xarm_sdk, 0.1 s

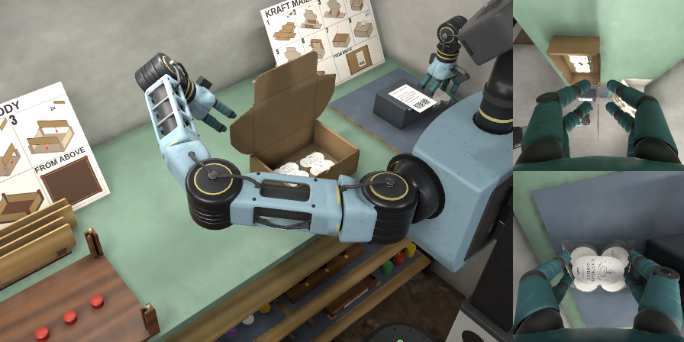R 460 -497 831, 0 0 -100, 14 99 0, 71, tips 19 -42 131, 19 45 131, -19 46 131, -19 -46 131. L 552 221 1041, 0 -64 -77, 100 2 -2, 21, tips 19 19 131, 19 -18 131, -19 -19 131, -19 19 131. Base. Camera -277 773 1808, 57 -45 -69, -62 -79 0
right.set_servo_cartesian([459.7, -496.7, 831.1, -179.9, -0.2, 171.7])
right.set_gripper_position(541)
right.move_thumb(18.6, -42.1, 130.6)
right.move_index(18.6, 45.1, 131.1)
right.move_middle(-18.6, 45.6, 131.1)
right.move_ring(-18.6, -46.0, 131.3)
left.set_servo_cartesian([552.2, 221.4, 1040.8, -178.5, 40.0, 91.9])
left.set_gripper_position(161)
left.move_thumb(18.7, 18.9, 131.0)
left.move_index(18.6, -18.5, 130.8)
left.move_middle(-18.6, -18.6, 130.9)
left.move_ring(-18.6, 19.0, 130.8)
base.move(0.0, 0.0, 0.0)

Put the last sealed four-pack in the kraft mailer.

right.set_servo_cartesian([460.1, -496.7, 884.1, -180.0, -0.1, 171.7])
right.set_gripper_position(429)
right.move_thumb(18.5, -29.6, 129.8)
right.move_index(18.6, 24.5, 130.1)
right.move_middle(-18.6, 23.8, 130.0)
right.move_ring(-18.6, -23.7, 130.1)
left.set_servo_cartesian([552.0, 221.1, 1041.1, -178.5, 40.1, 91.9])
left.set_gripper_position(164)
left.move_thumb(18.7, 18.9, 131.1)
left.move_index(18.6, -18.8, 130.9)
left.move_middle(-18.6, -18.7, 130.8)
left.move_ring(-18.6, 19.3, 130.9)
